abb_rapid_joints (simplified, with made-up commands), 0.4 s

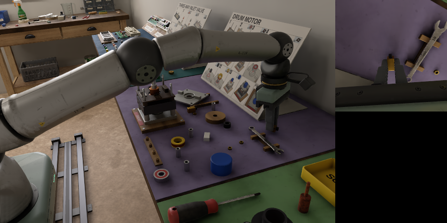R joints 5 65 19 37 -20 79 -112, 764 6 24, 2 -4 -100, -87 -49 0, 13. Torso joints 458. Camera 300 -566 442, 24 86 -46, 95 -30 -7
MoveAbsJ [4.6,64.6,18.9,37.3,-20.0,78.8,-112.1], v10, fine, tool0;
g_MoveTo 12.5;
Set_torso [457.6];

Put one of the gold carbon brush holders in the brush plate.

MoveAbsJ [3.0,49.1,18.9,60.4,-17.8,72.2,-98.0], v300, fine, tool0;
g_MoveTo 0.4;
